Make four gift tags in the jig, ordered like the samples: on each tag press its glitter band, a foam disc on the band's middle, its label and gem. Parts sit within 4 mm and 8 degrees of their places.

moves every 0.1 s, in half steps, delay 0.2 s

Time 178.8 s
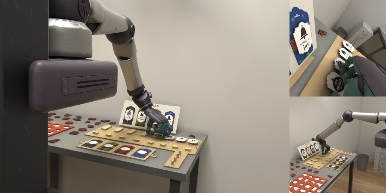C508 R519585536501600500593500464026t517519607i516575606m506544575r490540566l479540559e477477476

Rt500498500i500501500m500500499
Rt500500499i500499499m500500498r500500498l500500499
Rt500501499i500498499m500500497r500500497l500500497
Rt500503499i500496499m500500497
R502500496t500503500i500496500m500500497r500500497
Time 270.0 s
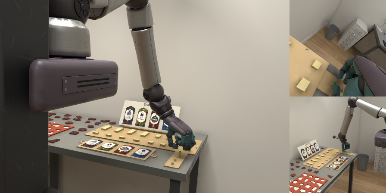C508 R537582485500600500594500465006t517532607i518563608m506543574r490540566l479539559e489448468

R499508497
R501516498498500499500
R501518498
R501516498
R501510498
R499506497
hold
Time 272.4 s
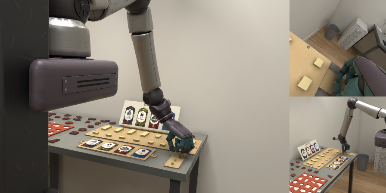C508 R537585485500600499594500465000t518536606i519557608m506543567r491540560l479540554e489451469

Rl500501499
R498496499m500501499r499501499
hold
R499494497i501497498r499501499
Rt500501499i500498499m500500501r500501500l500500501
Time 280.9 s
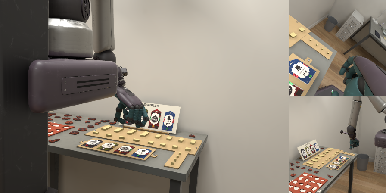C508 R490556465492600503593509465025t517519606i516575608m507543575r490540566l479539559e462416455

done
